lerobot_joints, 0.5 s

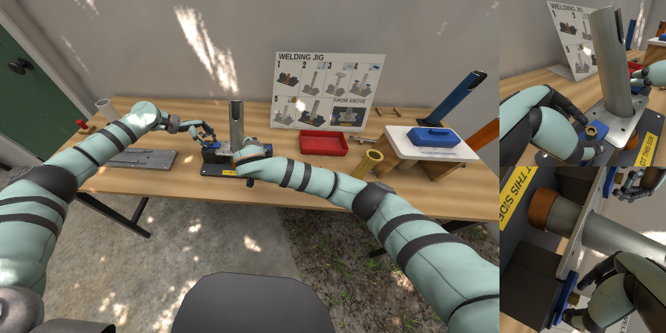R joints 65 17 -62 94 30 -106 45, 568 4 920, 59 -57 -57, 70 71 0, 18, tips 12 19 104, 13 61 105, 5 37 57. L joints 57 54 -46 68 144 -69 7, 574 188 920, -37 -64 -67, -86 51 -1, 16, tips 14 -20 104, 12 -59 105, 6 -37 57. Torso joints 235. Base. Head 5 45. Camera 144 8 1352, 61 6 -79, 8 -100 -1
{"right_j1.pos": 64.5, "right_j2.pos": 17.3, "right_j3.pos": -61.6, "right_j4.pos": 94.4, "right_j5.pos": 29.9, "right_j6.pos": -106.1, "right_j7.pos": 45.1, "right_grip.pos": 22, "right_thumb_x.pos": 12.0, "right_thumb_y.pos": 18.7, "right_thumb_z.pos": 104.2, "right_index_x.pos": 13.4, "right_index_y.pos": 60.6, "right_index_z.pos": 104.8, "right_middle_x.pos": 5.5, "right_middle_y.pos": 37.1, "right_middle_z.pos": 56.8, "left_j1.pos": 57.2, "left_j2.pos": 54.0, "left_j3.pos": -46.3, "left_j4.pos": 68.2, "left_j5.pos": 144.2, "left_j6.pos": -68.6, "left_j7.pos": 6.7, "left_grip.pos": 20, "left_thumb_x.pos": 14.1, "left_thumb_y.pos": -19.7, "left_thumb_z.pos": 104.5, "left_index_x.pos": 12.2, "left_index_y.pos": -59.3, "left_index_z.pos": 104.6, "left_middle_x.pos": 5.9, "left_middle_y.pos": -37.2, "left_middle_z.pos": 56.6, "t1.pos": 235.1, "forward.pos": 0.0, "left.pos": 0.0, "turn_left.pos": 0.0, "pan.pos": 4.6, "tilt.pos": 44.7}

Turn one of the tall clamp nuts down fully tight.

{"right_j1.pos": 64.3, "right_j2.pos": 17.6, "right_j3.pos": -53.1, "right_j4.pos": 97.0, "right_j5.pos": 40.0, "right_j6.pos": -108.1, "right_j7.pos": 43.6, "right_grip.pos": 19, "right_thumb_x.pos": 12.5, "right_thumb_y.pos": 18.9, "right_thumb_z.pos": 104.7, "right_index_x.pos": 12.4, "right_index_y.pos": 59.2, "right_index_z.pos": 105.5, "right_middle_x.pos": 5.5, "right_middle_y.pos": 36.8, "right_middle_z.pos": 62.5, "left_j1.pos": 60.9, "left_j2.pos": 59.5, "left_j3.pos": -49.7, "left_j4.pos": 77.9, "left_j5.pos": 133.6, "left_j6.pos": -63.7, "left_j7.pos": 12.8, "left_grip.pos": 20, "left_thumb_x.pos": 13.4, "left_thumb_y.pos": -19.2, "left_thumb_z.pos": 104.5, "left_index_x.pos": 12.5, "left_index_y.pos": -59.0, "left_index_z.pos": 105.7, "left_middle_x.pos": 4.9, "left_middle_y.pos": -37.2, "left_middle_z.pos": 61.6, "t1.pos": 235.1, "forward.pos": 0.0, "left.pos": 0.0, "turn_left.pos": 0.0, "pan.pos": 4.5, "tilt.pos": 44.8}
